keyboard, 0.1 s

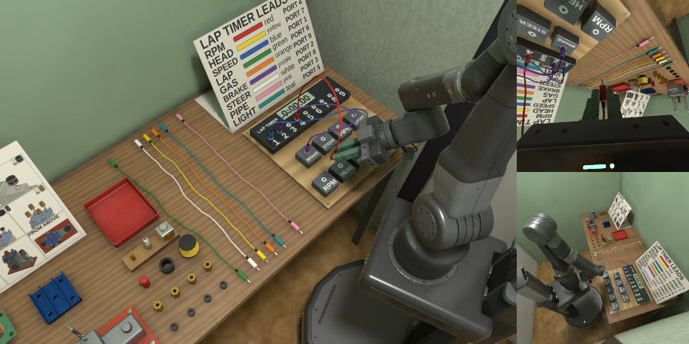R 208 854 629, -75 65 9, -6 7 -100, 11. Base. Camera 1042, 1 83 56, 100 -1 0

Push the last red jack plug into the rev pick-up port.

> a1 f21 w5 q1 l1 x11
